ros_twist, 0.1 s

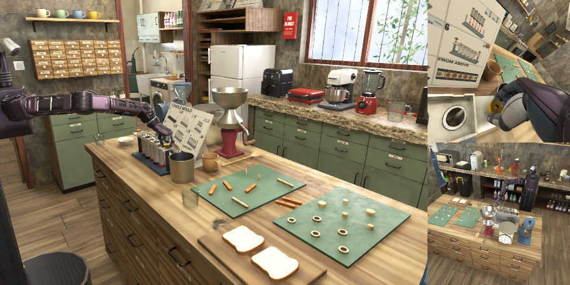R 625 -433 1048, 1 0 -100, 74 -67 0, 18, tips 14 22 104, 19 54 105, 5 51 104, -9 36 47, -18 35 43. Base. Camera 3 -1659 1537, 56 76 -33, 80 -60 -1

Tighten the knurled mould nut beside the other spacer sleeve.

twist: {linear: {x: 0.000, y: 0.000, z: 0.000}, angular: {x: 0.00, y: 0.00, z: 0.00}}
gripper: {position: 0.015}
thumb: {thumb_x: -0.037, thumb_y: -0.265, thumb_z: 0.100}
index: {index_x: 0.015, index_y: 0.141, index_z: 0.047}
middle: {middle_x: -0.001, middle_y: 0.083, middle_z: 0.032}
ring: {ring_x: 0.000, ring_y: 0.000, ring_z: 0.000}
little: {little_x: 0.000, little_y: 0.000, little_z: 0.000}
cmd_vel: {linear: {x: 0.000, y: 0.000}, angular: {z: 0.00}}
